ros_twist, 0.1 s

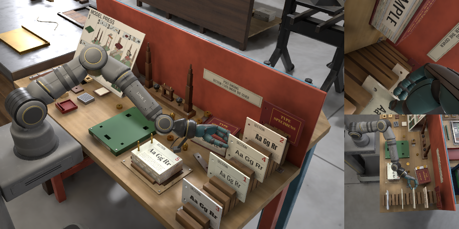R 496 -473 1012, 11 -98 -17, 99 11 0, 10, tips 12 28 105, 17 50 105, 4 50 105. Base. Camera -235 -948 1765, 56 57 -60, 72 -69 3

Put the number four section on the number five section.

twist: {linear: {x: 0.000, y: 0.000, z: 0.000}, angular: {x: 0.00, y: 0.00, z: 0.00}}
gripper: {position: 0.010}
thumb: {thumb_x: 0.000, thumb_y: 0.000, thumb_z: 0.000}
index: {index_x: 0.000, index_y: 0.000, index_z: 0.000}
middle: {middle_x: 0.000, middle_y: 0.000, middle_z: 0.000}
cmd_vel: {linear: {x: 0.000, y: 0.000}, angular: {z: 0.00}}
